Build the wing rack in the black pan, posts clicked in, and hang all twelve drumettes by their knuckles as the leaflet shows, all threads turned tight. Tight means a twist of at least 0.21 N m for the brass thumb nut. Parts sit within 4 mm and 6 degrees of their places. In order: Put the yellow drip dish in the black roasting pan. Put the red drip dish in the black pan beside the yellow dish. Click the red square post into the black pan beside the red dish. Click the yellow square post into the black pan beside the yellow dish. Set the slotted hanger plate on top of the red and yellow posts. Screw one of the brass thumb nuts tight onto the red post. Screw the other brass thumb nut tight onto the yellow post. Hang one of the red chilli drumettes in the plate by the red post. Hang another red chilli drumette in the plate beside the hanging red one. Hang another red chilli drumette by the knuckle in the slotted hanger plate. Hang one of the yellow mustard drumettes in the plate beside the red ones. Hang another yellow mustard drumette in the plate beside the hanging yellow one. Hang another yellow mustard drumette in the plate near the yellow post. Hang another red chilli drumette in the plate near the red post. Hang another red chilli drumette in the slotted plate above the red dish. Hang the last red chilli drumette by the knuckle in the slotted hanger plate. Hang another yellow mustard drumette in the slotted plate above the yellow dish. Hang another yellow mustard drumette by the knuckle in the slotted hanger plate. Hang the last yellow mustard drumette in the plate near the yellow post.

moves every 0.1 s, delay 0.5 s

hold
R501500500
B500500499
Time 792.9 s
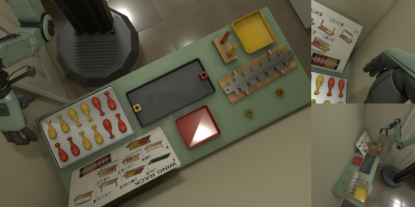C583 R398725263500600500503500400115t519487648i527625649m505626650r484626645e394736345

hold
R501500500 B500500497
B500500496
R502500500500499500500 B500500496
R503500500 B500500495
R504500500500499500500 B500500494
R504500501 B500500494
R505500501500499500500 B500500493
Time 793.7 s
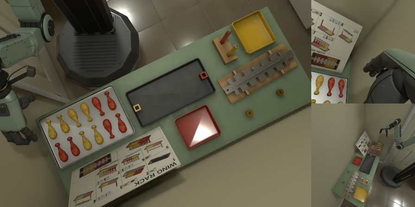C583 R398725263500600500503500400115t519487648i527625649m505626650r484626645e394736345

R506500500 B500500492
R507500500500499500500 B500500491
R508500500500498500500 B500500491
R508500500500498500500 B500500490
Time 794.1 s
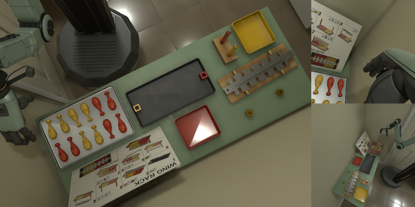C583 R397725263500600500503500400115t519487648i527625649m505626650r484626645e393736345

R509500500500498500500 B500500490
R510500500500498500500 B500500489
R510500500500498500500 B500500488
R510499500500498500500 B500500487
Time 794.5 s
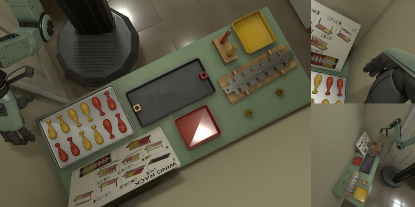C583 R396725263500600500502500400115t519487648i527625649m505626650r484626645e393736345

R511499500500498499500 B500500487
R512500501500497499500 B500500486
R513500501500497500500 B500500485
R514500500500497500500 B500500484
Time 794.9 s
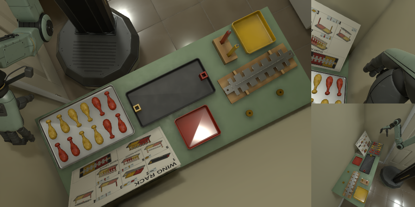C583 R396725263500600500502500400115t519487648i527625649m505626650r484626645e393736345

R514500500500497500500 B500500484
R514500500500497500500 B500500484
R516500500500497500500 B500500483
R516500500500497500500 B500500482
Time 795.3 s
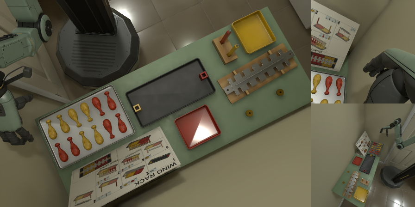C583 R395725263500600500501500400115t519487648i527625649m505626650r484626645e392736345

R516500500500497500500 B500500482
R517500500500497499500 B500500482
R518500501500496499500 B500500481
R518500501500496500500 B500500480
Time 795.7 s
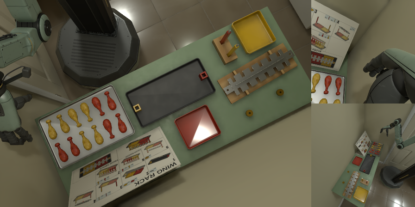C583 R394725263500600500501500400115t519487648i527625649m505626650r484626645e391736345

R518500500500496500500 B500500479
R518500500500496500500 B500500479
R519500500500496500500 B500500479
R520500500500496500500 B500500479
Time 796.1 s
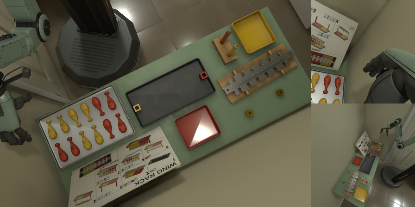C583 R394725263500600500500500400115t519487648i527625649m505626650r484626645e390736345

R521500500500496499500 B500500478
R521500500500496499500 B500500478
R521499500500496500500 B500500477
R522499500500495500500 B500500477
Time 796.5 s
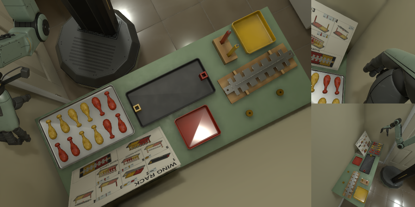C583 R393725263500600500500500400115t519487648i527625649m505626650r484626645e389736345

R522500500500495500500 B500500477
R522500500500496500500 B500500477
R522500500500496499500 B500500476
R522500500500495499500 B500500476
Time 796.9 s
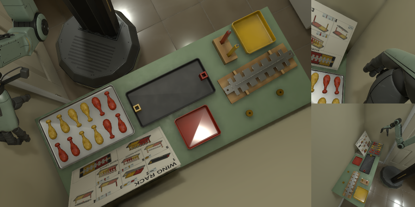C583 R393725263500600500499500400115t519487648i527625649m505626650r484626645e388736345

R523500500500495500500 B500500476
R523500500500495500500 B500500475
R523500500500495500500 B500500475
R524500500500495499500 B500500475
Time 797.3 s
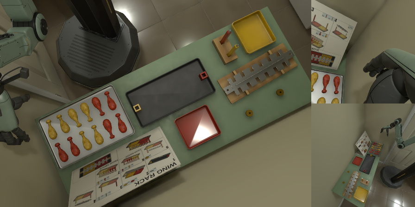C583 R392725263499600500499500400115t519487648i527625649m505626650r484626645e388735345

R524500500500495499500 B500500475
R524500500500495500500 B500500475
R524500500500495500500 B500500475
R525499500500495500500 B500500475
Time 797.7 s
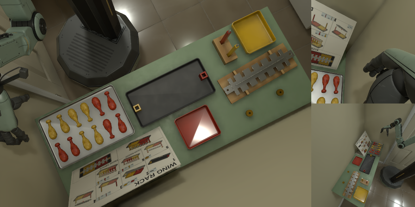C583 R392725263499600500499500400115t519487648i527625649m505626650r484626645e386735345

R525499500499495499500 B500500475
R524500500499495499500 B500500475
R524500501500495500500 B500500475
R524500500500495500500 B500500475
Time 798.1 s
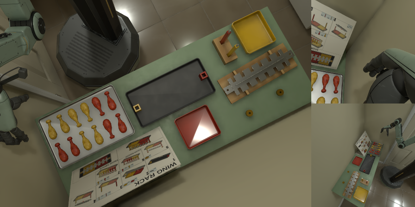C583 R391725263500600501499500400115t519487648i527625649m505626650r484626645e386735346

R524500500500496500500 B500500475
R524500500500496499500 B500500475
R524500500500495499500 B500500475
R524500500500495500500 B500500475
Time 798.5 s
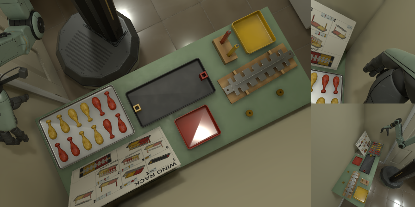C583 R391725263500600500499500400115t519487648i527625649m505626650r484626645e385735346

R524500500500495500500 B500500476
R524500500500495500500 B500500476
R524500500500495500500 B500500476
R523500500500495499500 B500500476
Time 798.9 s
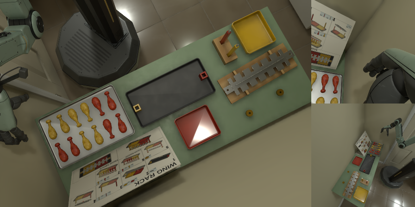C583 R391725263500600500498500400115t519487648i527625649m505626650r484626645e384735347

R523500500500495499500 B500500477
R523500500500495500500 B500500477
R523500500500495500500 B500500477
R522500500500495499500 B500500477
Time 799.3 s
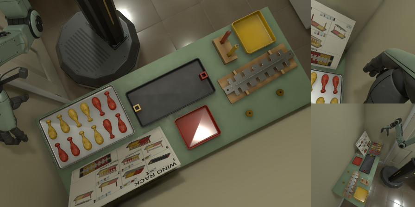C583 R391725263499600500498500400115t519487648i527625649m505626650r484626645e384734347

R522499500500496499500 B500500478
R522499500500496500500 B500500478
R522500500500495500500 B500500478
R521500500500496500500 B500500479
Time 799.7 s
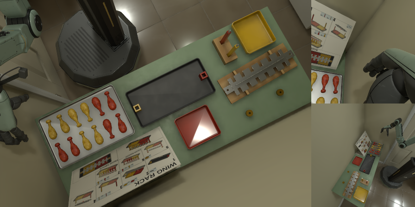C583 R391725263499600500498500400115t519487648i527625649m505626650r484626645e383734347

R521500500500496500500 B500500480
R521500500500496499500 B500500480
R519500500500496499500 B500500480
R519500500500496500500 B500500481
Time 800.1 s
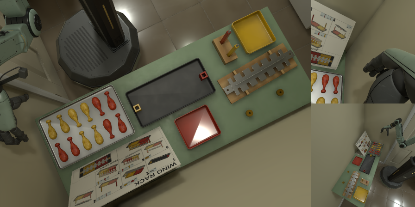C583 R391725263500600500498500400115t519487648i527625649m505626650r484626645e383734348

R519500500500496500500 B500500481
R519500500500496500500 B500500482
R518500500500496500500 B500500482
R518500500500496500500 B500500483
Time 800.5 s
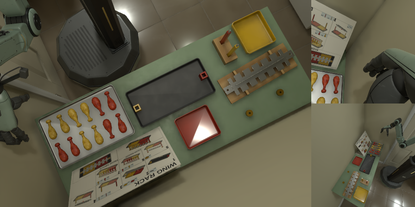C583 R392725263500600500498500400115t519487648i527625649m505626650r484626645e382733348

R516500500500497499500 B500500484
R516499500500497499500 B500500484
R516499500500496500500 B500500484
R516500500500497500500 B500500485
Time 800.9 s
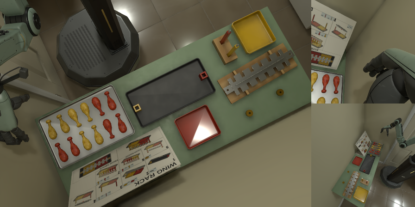C583 R392725263500600500499500400115t519487648i527625649m505626650r484626645e382733348

R515500500500497500500 B500500486
R515500500500497500500 B500500487
R514500500500497500500 B500500488
R513500500500497500500 B500500488
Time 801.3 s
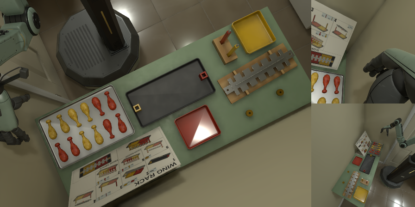C583 R392725263500600500499500400115t519487648i527625649m505626650r484626645e382733349

R512500500500497499500 B500500489
R511500500 B500500489
R510500500499498500500 B500500490
R510499501 B500500491
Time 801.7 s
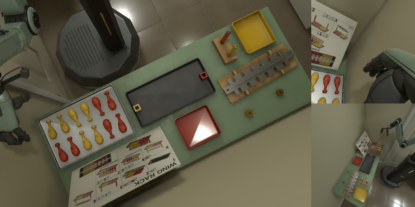C583 R393725263500600500499500400115t519487648i527625649m505626650r484626645e382732349

R510499501500498500500 B500500492
R509500500500498500500 B500500492
R508501500500498500500 B500500493
R508500500 B500500494
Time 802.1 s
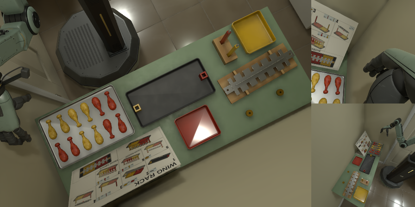C583 R393725263500600501500501400115t519487648i527625649m505626650r484626645e382732349

R507499500500499500500 B500500495
R506500500500498500500 B500500495
R505500500 B500500496
R504500500 B500500497
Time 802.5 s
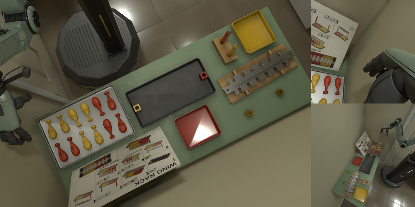C583 R394725263500600500500500400115t519487648i527625649m505626650r484626645e382732350

R504500500 B500500498
R503500501500499500500 B500500498
R503500501
R502500500
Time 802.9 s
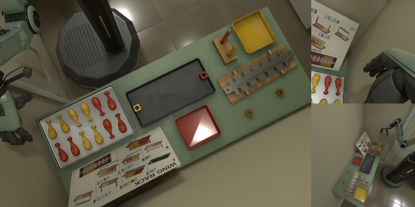C583 R395725263499600500501500400115t519487648i527625649m505626650r484626645e382732350

R502500500
hold
hold
R499501502
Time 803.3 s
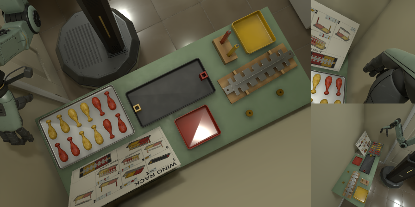C583 R395725263499600500501500400115t519487648i527625649m505626650r484626645e383732350

R496506511497503501500
R493511520494507502500
R492513524493508503500
R492512522494506503500
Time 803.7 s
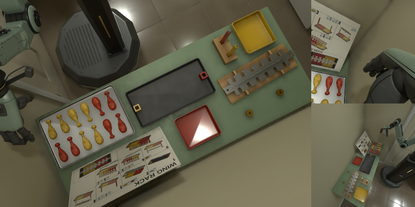C583 R396725263499600500501500400115t519487648i527625649m505626650r484626645e383732350

R495507512
R499503503499501500500
hold
hold
